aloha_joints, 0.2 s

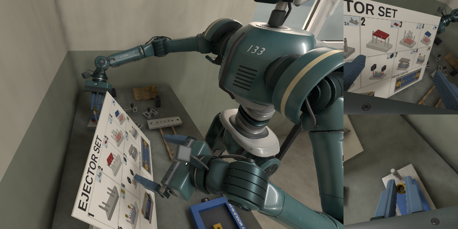R joints 68 47 -78 60 -68 59 -64, 604 -289 946, 25 53 -81, 90 -43 -1, 15. L joints 1 42 6 128 -97 63 -12, 429 190 1094, 52 -75 -40, -71 -64 28, 110. Torso joints 482. Base. Camera 498 461 1424, -28 -76 -58, -95 30 7
[0.024, 0.733, 0.108, 2.229, -1.687, 1.101, -0.205, 1.00, 1.188, 0.820, -1.366, 1.041, -1.182, 1.038, -1.120, 0.14, 0.482, 0.000, 0.000, 0.000]

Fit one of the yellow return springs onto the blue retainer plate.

[0.023, 0.733, 0.108, 2.229, -1.687, 1.101, -0.206, 1.00, 1.152, 0.795, -1.360, 0.999, -1.176, 1.015, -1.160, 0.00, 0.482, 0.000, 0.000, 0.000]
